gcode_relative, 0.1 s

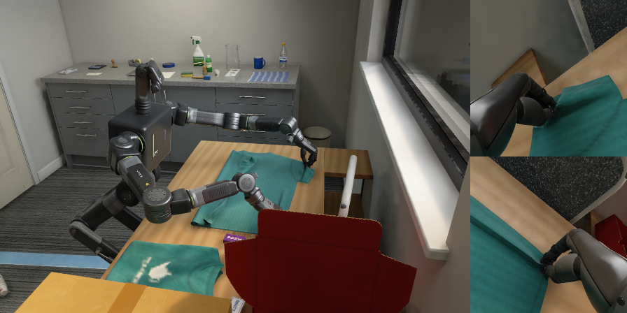R 648 -244 21, 0 0 -100, 100 0 0, 0, tips 15 38 125, 22 52 126, 8 51 126, -13 47 122, -28 49 109. L 747 257 35, 0 0 -100, -100 0 0, 0, tips 16 -38 125, 22 -51 126, 4 -47 125, -13 -47 122, -28 -49 109. Base. Camera 806 -1338 879, -23 86 -45, 97 24 -4

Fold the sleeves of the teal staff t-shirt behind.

T1 G91 G1 X-1.5 Y0.0 Z3.4 A0.0 B0.0 C0.0 S0.6
T2 G91 G1 X-4.5 Y-0.5 Z8.0
